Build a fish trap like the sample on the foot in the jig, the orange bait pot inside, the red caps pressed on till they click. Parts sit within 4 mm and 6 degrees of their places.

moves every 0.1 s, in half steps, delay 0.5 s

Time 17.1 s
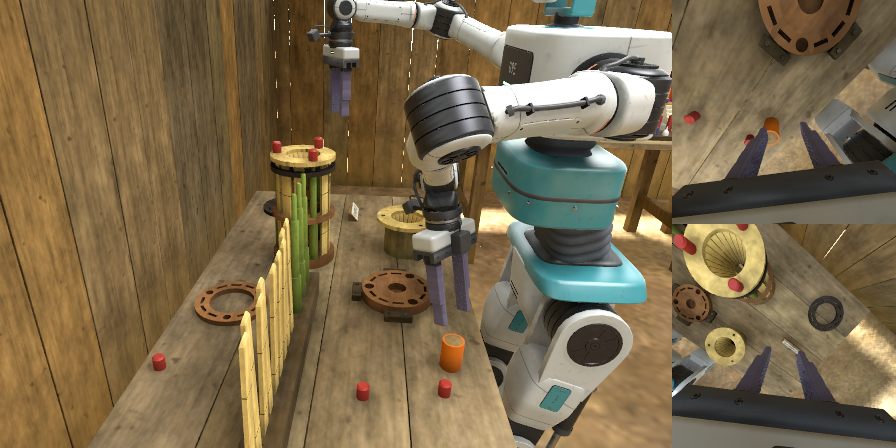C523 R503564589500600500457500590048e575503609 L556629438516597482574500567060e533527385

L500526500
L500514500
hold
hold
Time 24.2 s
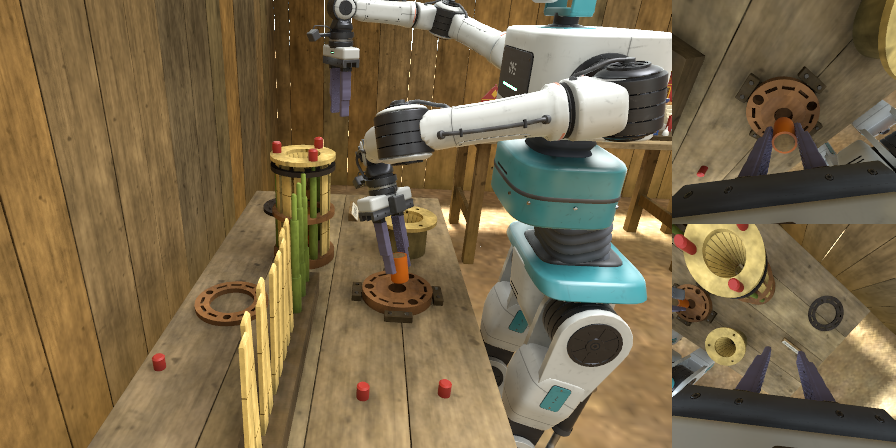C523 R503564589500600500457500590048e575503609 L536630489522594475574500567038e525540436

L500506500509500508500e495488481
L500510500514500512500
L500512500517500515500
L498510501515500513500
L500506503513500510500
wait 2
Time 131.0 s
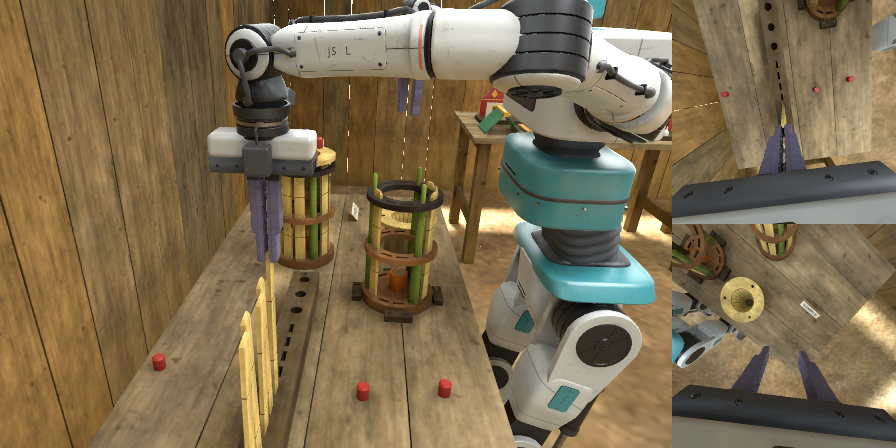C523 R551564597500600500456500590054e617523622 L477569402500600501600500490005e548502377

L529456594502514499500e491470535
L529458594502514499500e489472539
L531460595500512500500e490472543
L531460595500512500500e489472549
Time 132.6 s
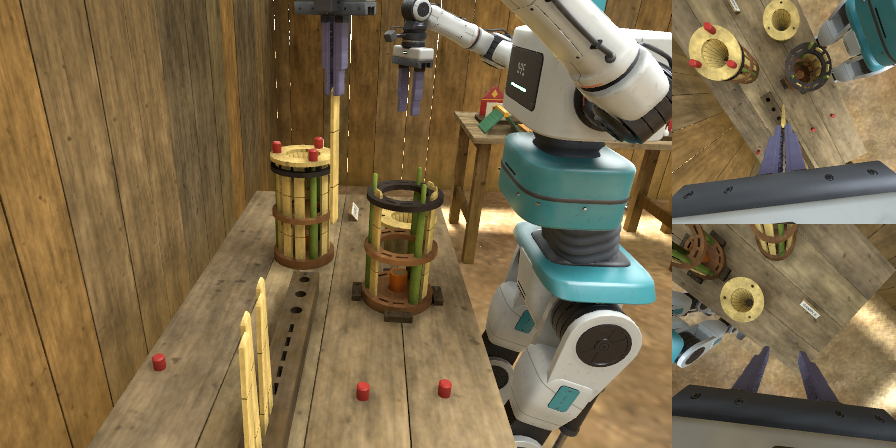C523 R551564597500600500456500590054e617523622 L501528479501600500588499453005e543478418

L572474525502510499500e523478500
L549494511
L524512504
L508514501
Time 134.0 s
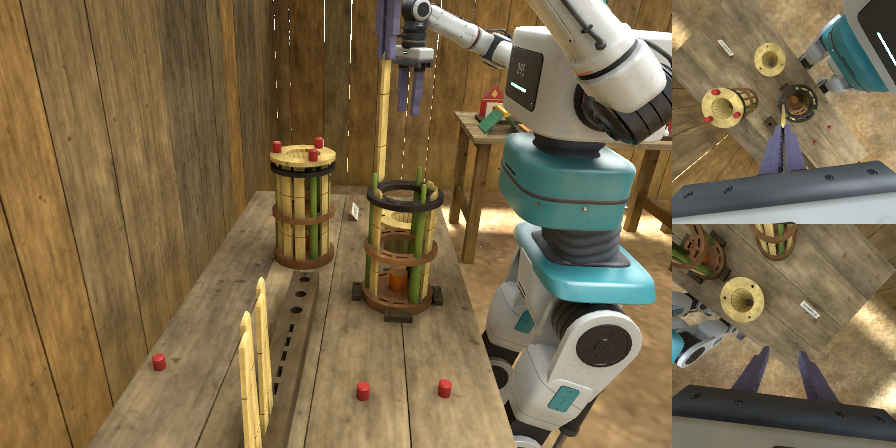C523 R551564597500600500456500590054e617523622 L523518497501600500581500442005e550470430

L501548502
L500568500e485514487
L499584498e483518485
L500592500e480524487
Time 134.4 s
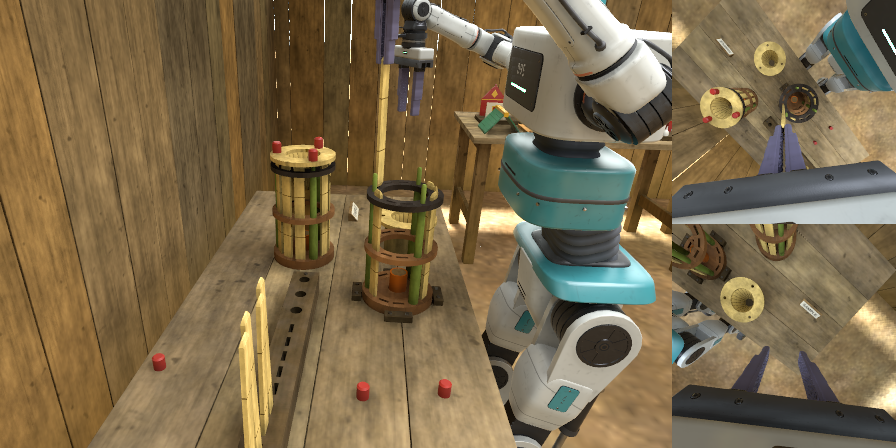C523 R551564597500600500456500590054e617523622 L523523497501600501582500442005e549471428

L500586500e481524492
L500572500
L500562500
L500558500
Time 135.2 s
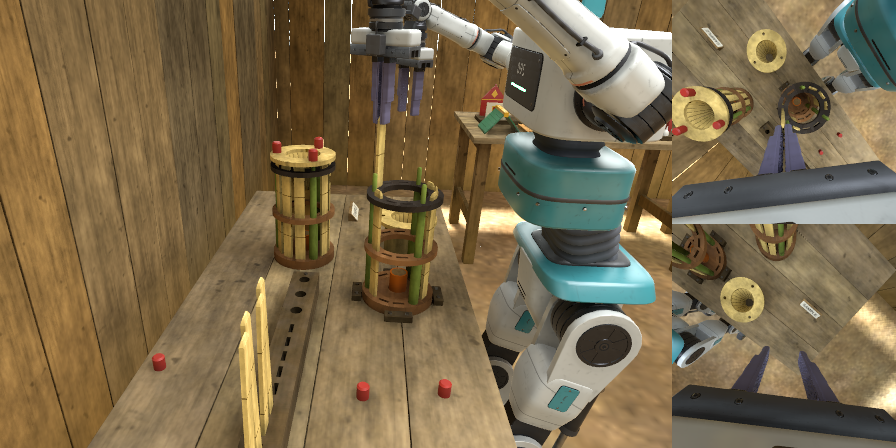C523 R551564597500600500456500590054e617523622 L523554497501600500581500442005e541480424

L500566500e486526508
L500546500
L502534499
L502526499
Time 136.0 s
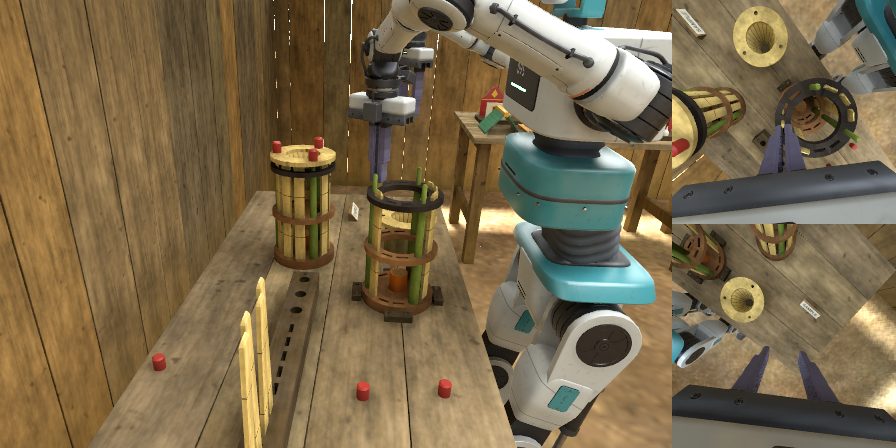C523 R551564597500600500456500590054e617523622 L523583497501600501581500442005e535491427

hold
hold
hold
L500498500
L500486500
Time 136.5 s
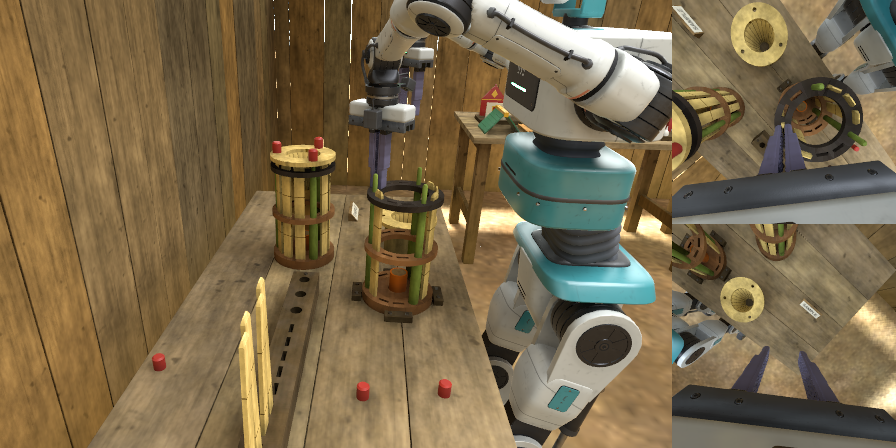C523 R551564597500600500456500590054e617523622 L523584497500600500581500442005e535492427

L500468497
L499440488500498500500e514470482
L500424474500494500512e521462468
L499432443500490500500e522466440
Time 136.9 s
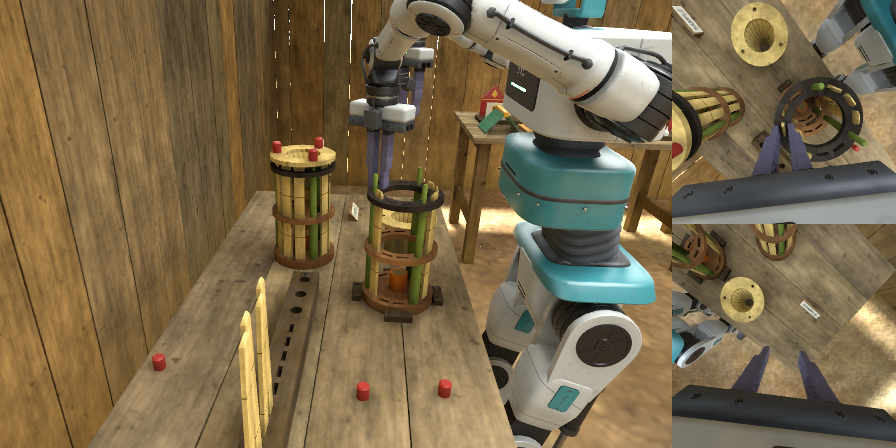C523 R551564597500600500456500590054e617523622 L523584497500600500581500442016e535492427

L498454413499486498500e522476414
L498478396499486498500e525486402
L498496390500486500500e529498400
L491504391500486500500e529508404
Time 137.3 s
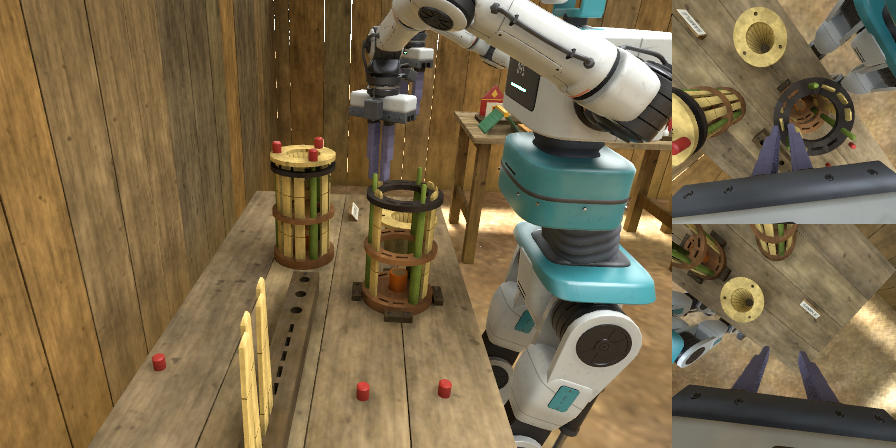C523 R551564597500600500456500590054e617523622 L523572495500600501583500444016e537486423

L481506393499486498500e530514411
L468508396497488500500e528520422
L456508400497488500500e527524434
L447508405497486500500e524524446
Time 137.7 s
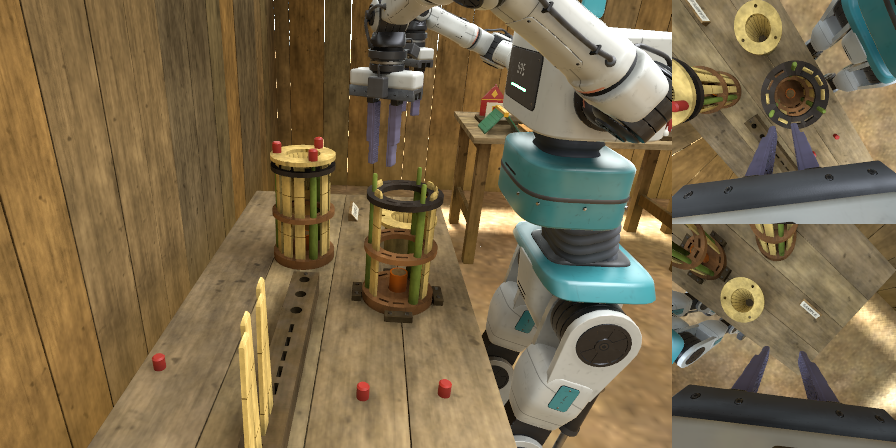C523 R551564597500600500456500590054e617523622 L522566473500600501588500452028e543483402

L441506407497486500500e520524454
L439506408498486501500e516524462
L437508409500486500500e514522469
L437508409498486501500e510520477
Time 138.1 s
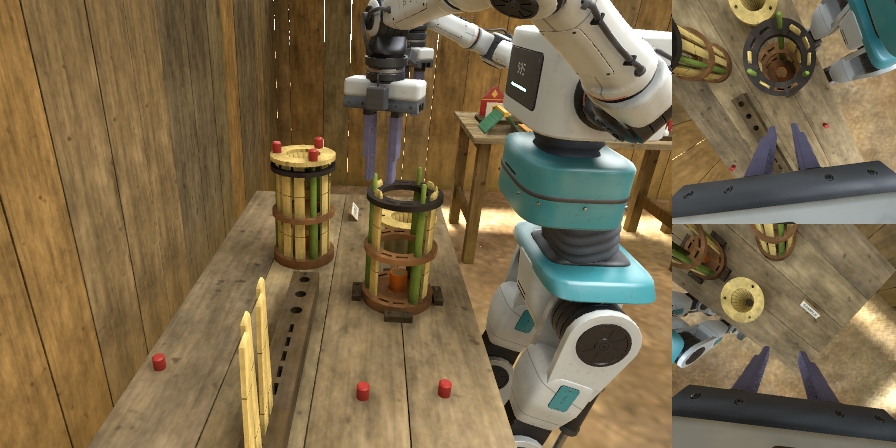C523 R551564597500600500456500590054e617523622 L516568451500600501592500461028e550488384

L437508409498486501500e505518484
L437508409498488501500e500520487
L437506409498488501500e495524491
L437506409498486501500e489530496
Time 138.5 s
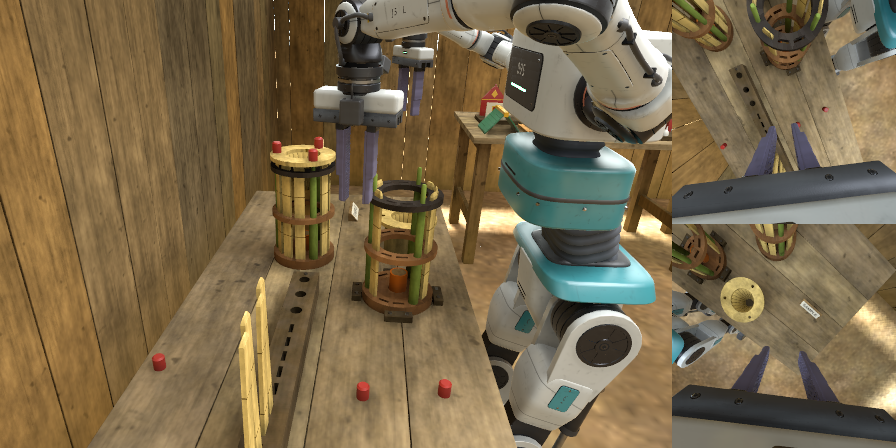C523 R551564597500600500456500590054e617523622 L503569431501600501596500472028e553493375

L437508412498486501500
L442514418498488501500
L450520432498490501500
L470532458498494501500
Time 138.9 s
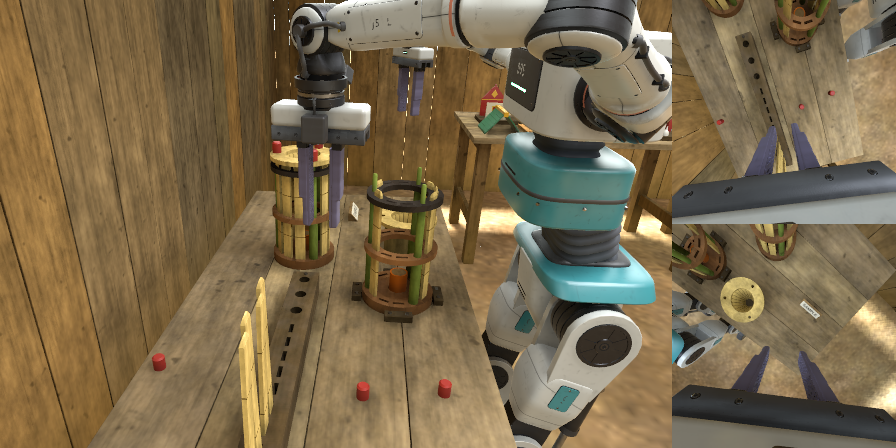C523 R551564597500600500456500590054e617523622 L489571411501600501598499481028e554498372

L488542484
L496540498
L498532501
L500518500
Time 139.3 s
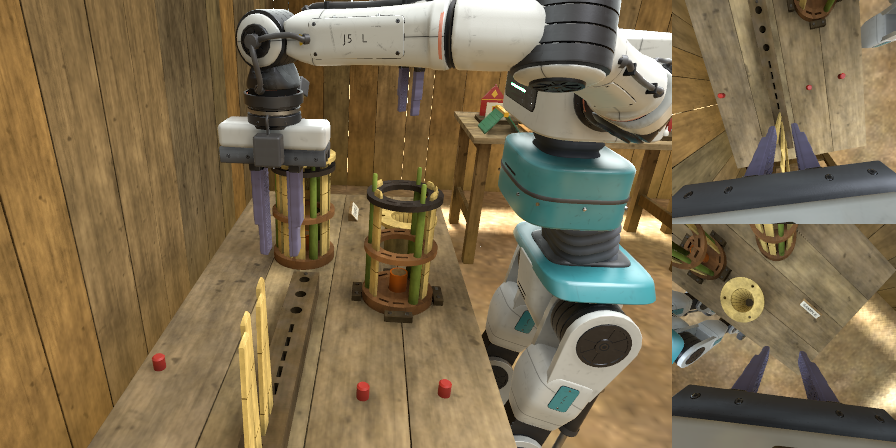C523 R551564597500600500456500590054e617523622 L477574393501600501600499490028e549504374

L500506500
hold
L501500502500500500472
hold
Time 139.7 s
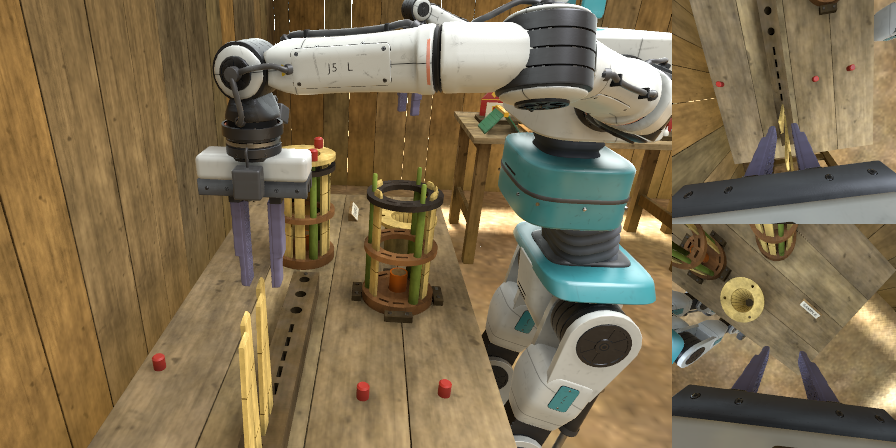C523 R551564597500600500456500590054e617523622 L476582391501600500600499491028e548507374

hold
hold
hold
hold
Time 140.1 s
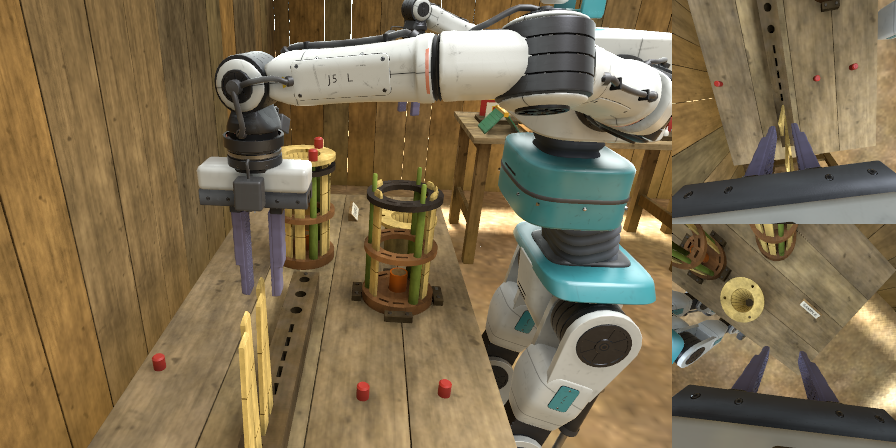C523 R551564597500600500456500590054e617523622 L476583391501600500600500491028e548508374

hold
hold
L500486500e500490503
L500468500e501482504
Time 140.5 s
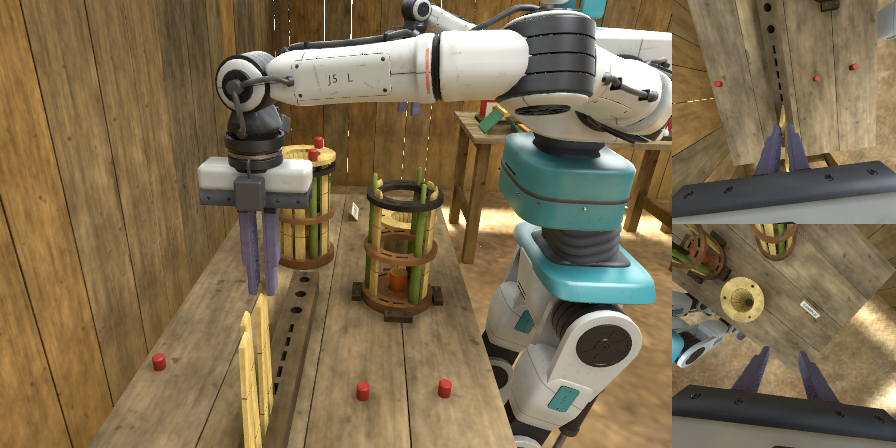C523 R551564597500600500456500590054e617523622 L476583391501600500600500491005e548508374

L498440501e505474506
L501422504500498500500e508470507
L512416519500490500500e509464505
L524420537500480500500
L537430557500474500500
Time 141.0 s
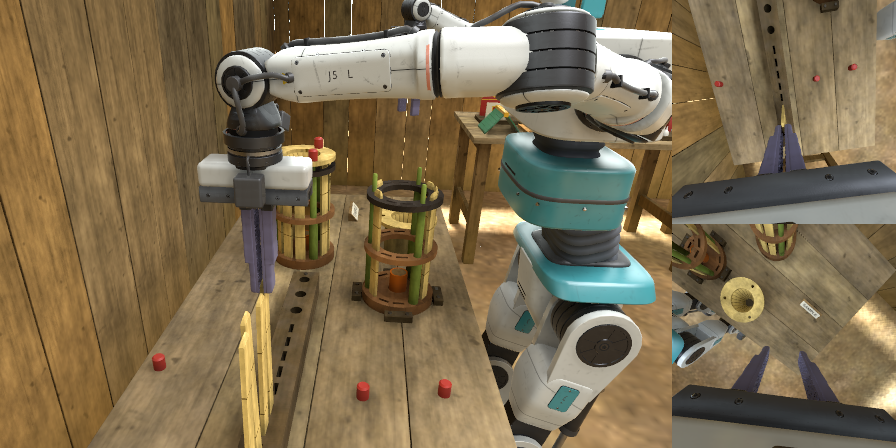C523 R551564597500600500456500590054e617523622 L476579391500600500600500491005e549506374

L545440571502472499500
L548448579500472497500e515466506
L551452582500472497500e513462513
L551454582502472499500e511464514
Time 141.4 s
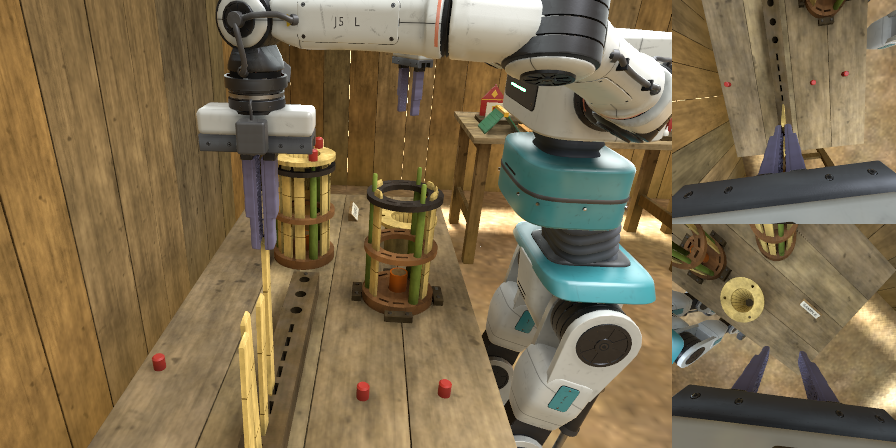C523 R551564597500600500456500590054e617523622 L479560396499600500600501502005e551498375

L551454582502472499500
L551454582502472499500
L551454582502472499500
L551454582502472499500e506460531
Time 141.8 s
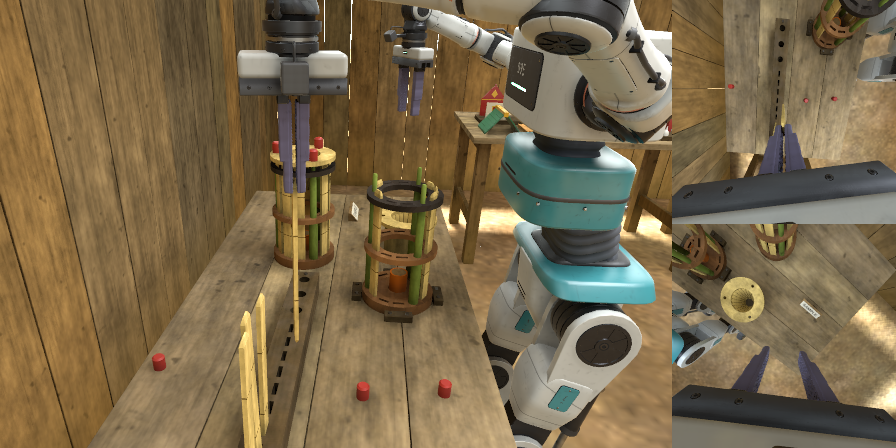C523 R551564597500600500456500590054e617523622 L490549414500600500597500523005e554491376

L551454582502472499500e508456537
L551454582500472500500e506458541
L551456582500472500500e507460545
L551454582502472499500e509458548
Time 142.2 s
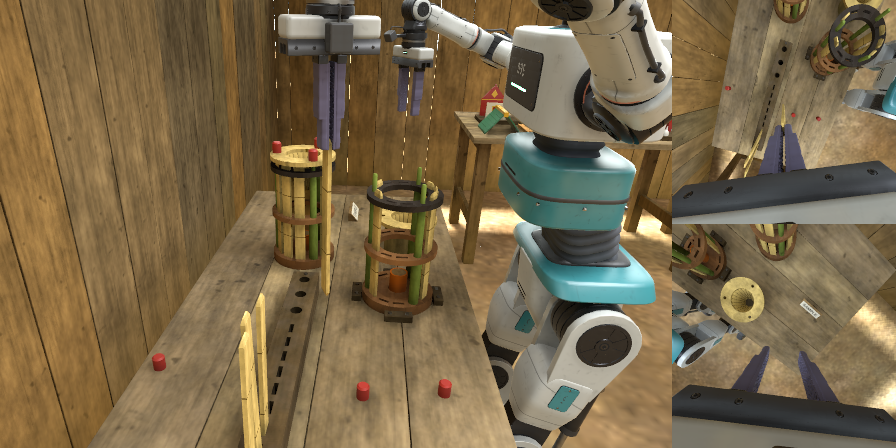C523 R551564597500600500456500590054e617523622 L501539432500600501591500542005e556484380

L551454582502472499500e512460551
L550454580502472499500e513460556
L550456580502472499500e516462556
L547460575502474499500e514466555
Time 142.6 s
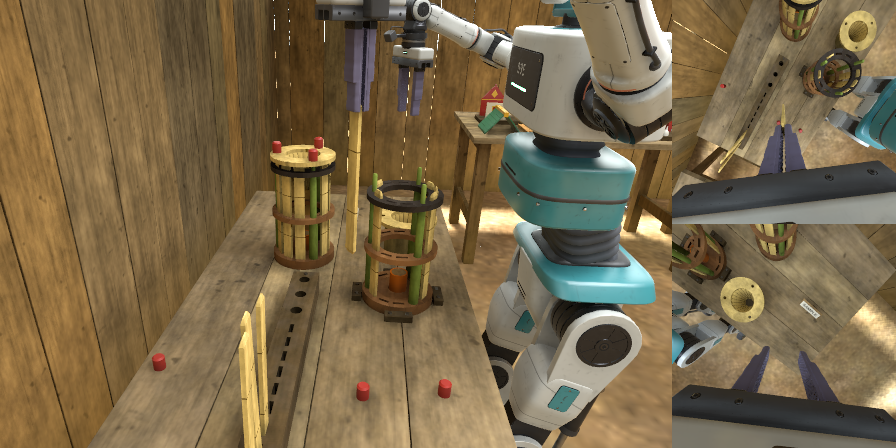C523 R551564597500600500456500590054e617523622 L511530447499600500581501558005e557474389

L541470567500478500500e515474549
L527492545500486500500e509486531
L513510523
L505512506502500499500
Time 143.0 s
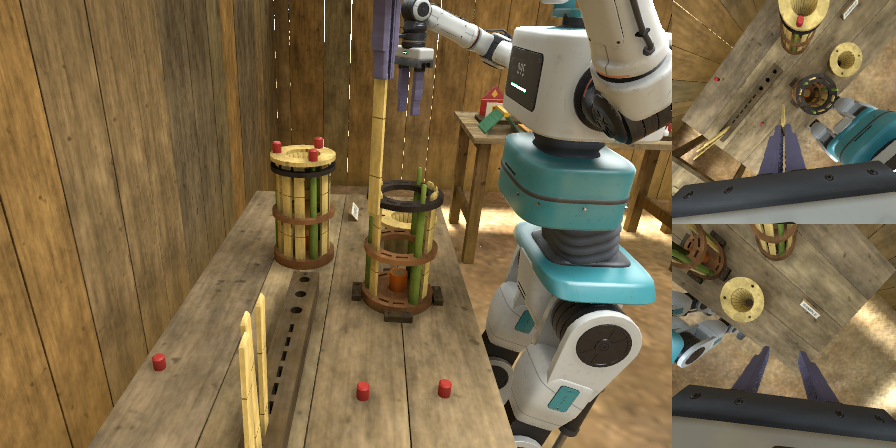C523 R551564597500600500456500590054e617523622 L523519467500600501565500576005e560465401

hold
hold
hold
hold
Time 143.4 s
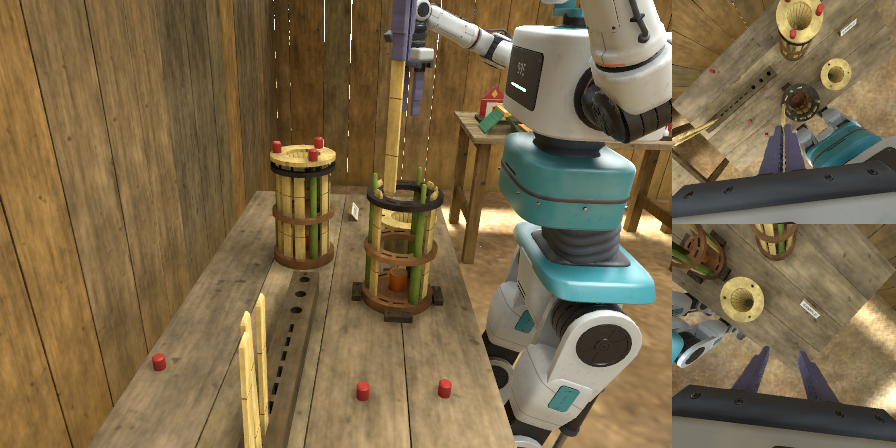C523 R551564597500600500456500590054e617523622 L528518475500600500558500581005e562461409

hold
hold
L500510497500498500500
L502520496
L500526497
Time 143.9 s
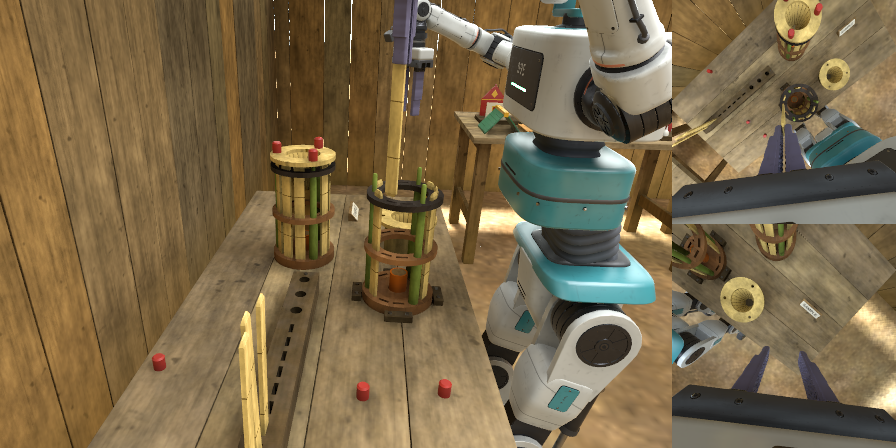C523 R551564597500600500456500590054e617523622 L528518475500600501559499581005e562462409

L500532500e487512490
L500548500e476522486
L500566500
L500584500
L500592500
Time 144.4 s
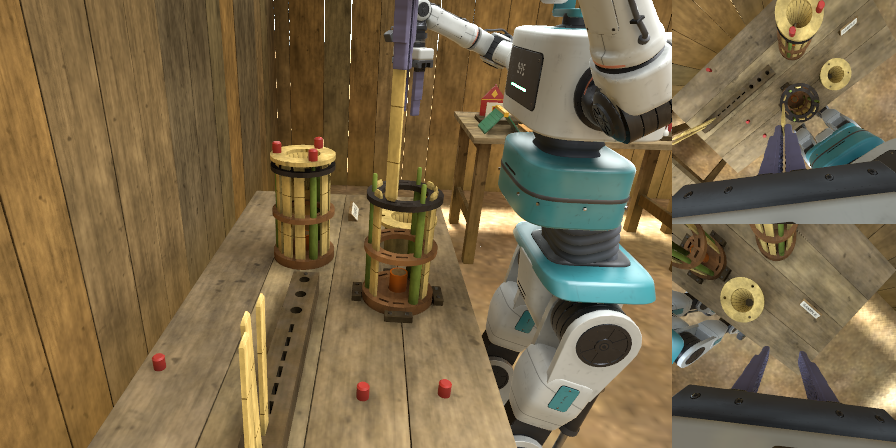C523 R551564597500600500456500590054e617523622 L528523475500600501558499582005e561462407

L500586500e482516496
L500574500e487512503
L500562500
L500558500
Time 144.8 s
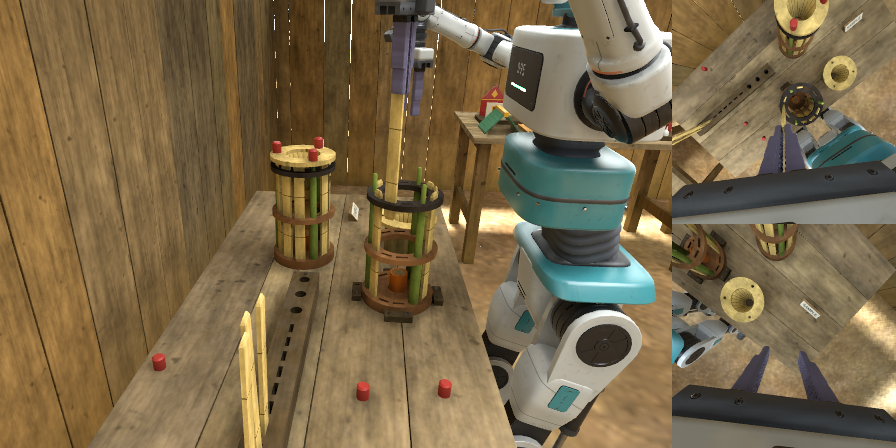C523 R551564597500600500456500590054e617523622 L528536475500600501558499582005e556467405

L500570500
L500586500e476520511
L500590500e477520516
L500586500
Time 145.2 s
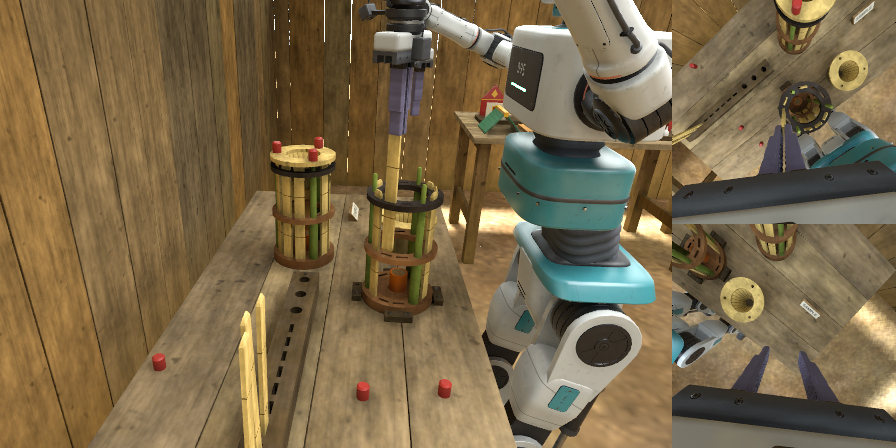C523 R551564597500600500456500590054e617523622 L528553475500600501558499582005e552471405

L500568500
L500546500
L500534500
L500526500
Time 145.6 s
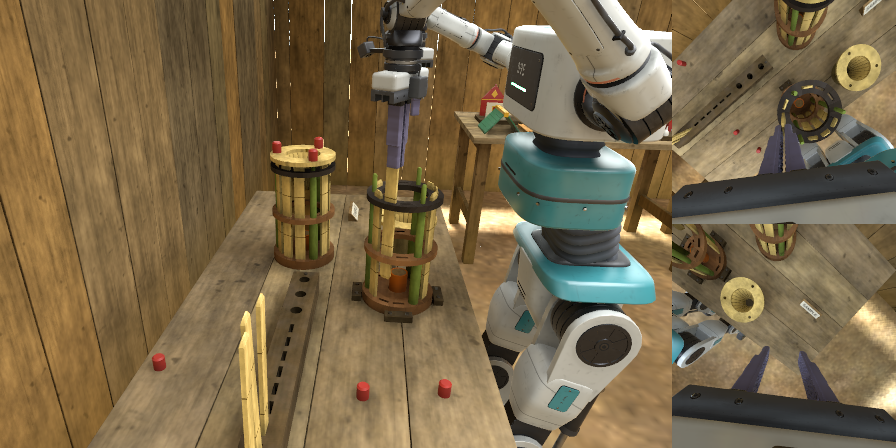C523 R551564597500600500456500590054e617523622 L528570475500600501558499582005e547476407

L500516500
hold
hold
L502500499500500500511
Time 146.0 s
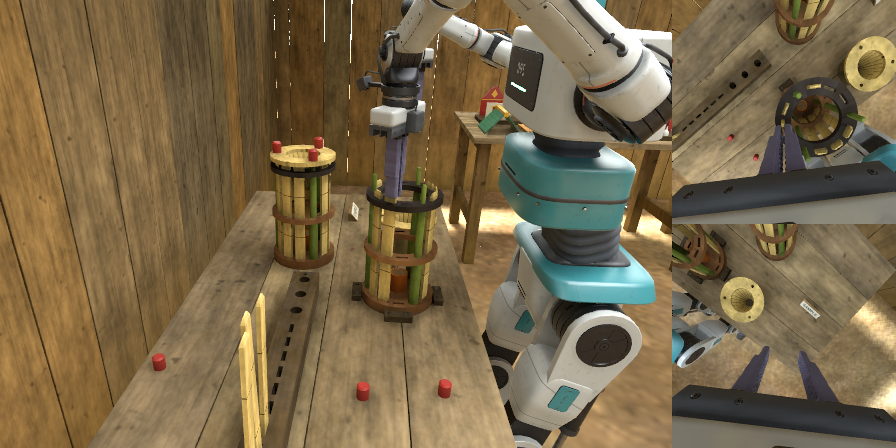C523 R551564597500600500456500590054e617523622 L528582475500600501558499582005e543480409

hold
hold
hold
hold
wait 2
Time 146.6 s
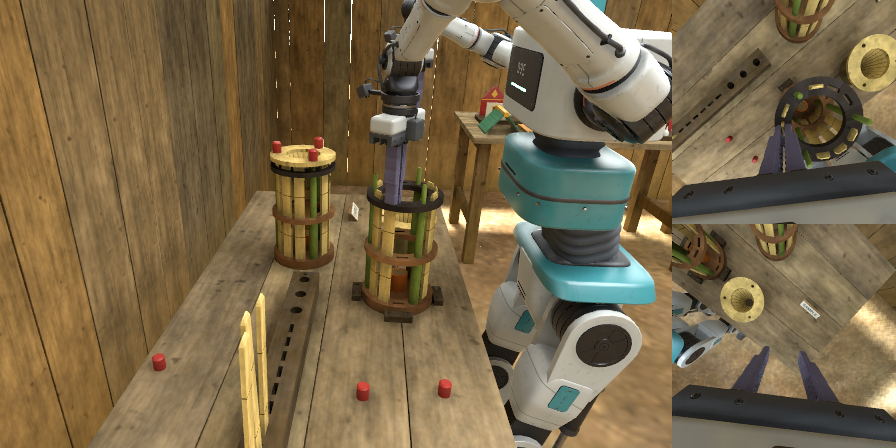C523 R551564597500600500456500590054e617523622 L528584475500600501558499582005e542481410

L500486500
L499470498e514484495
L494456492500504500500
L487452480500510500512
L471462449500518500500
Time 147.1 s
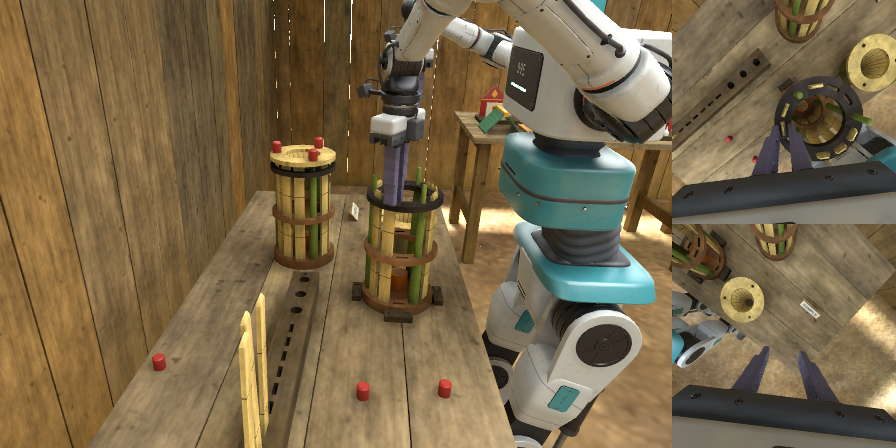C523 R551564597500600500456500590054e617523622 L528584475500600501558499582016e542481410

L454478421500524500500
L447492409500528500500e517524424
L447498405498530501500e520524431
L447500405498532501500e519528437
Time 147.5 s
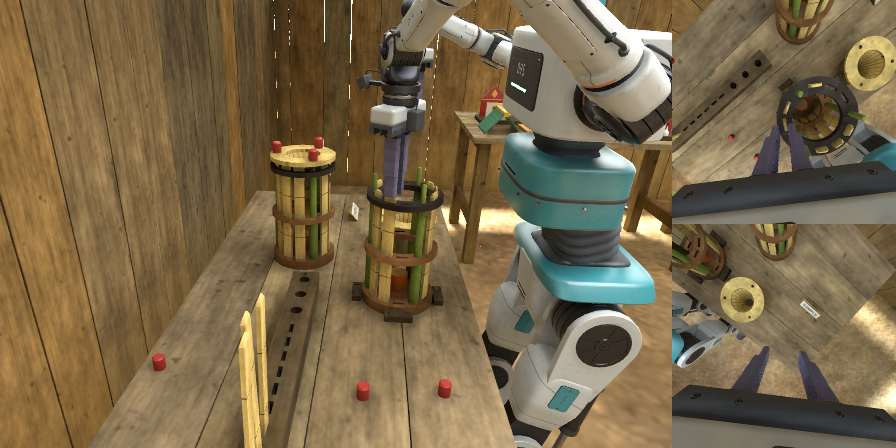C523 R551564597500600500456500590054e617523622 L527575473500600501561499579016e546478406

L445500403498532501500e514544436
L444500404498530501500e512552440
L444500404498530501500e515542451
L445500403497530500500e515530463
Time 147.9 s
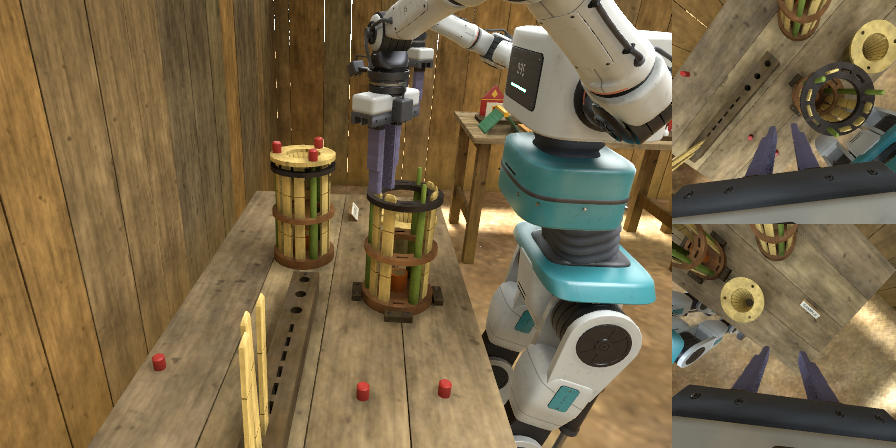C523 R551564597500600500456500590054e617523622 L518572457500600502573499568028e549483389

L447500405497532500500e514524472
L445500406498532501500e510524477
L444500404498530501500e507522482
L445500403498530501500e503514490
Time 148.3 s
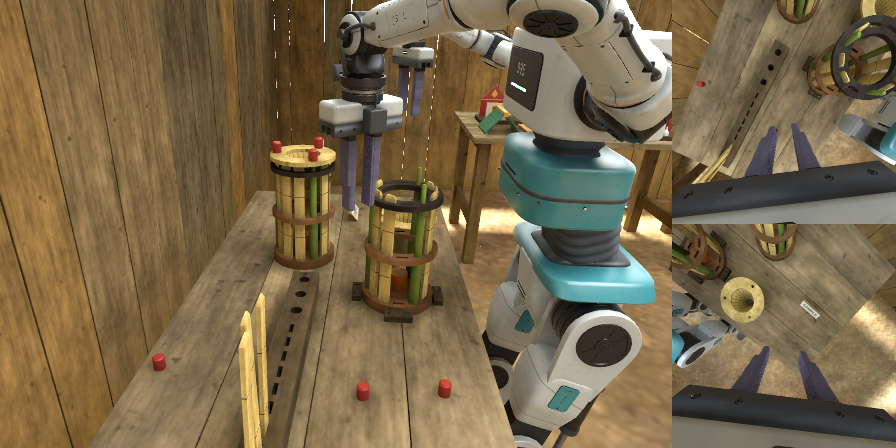C523 R551564597500600500456500590054e617523622 L506572436500600501587499549028e553493376

L447500405498532501500
L445500406498532501500
L445502406498530501500
L450506415498528501500
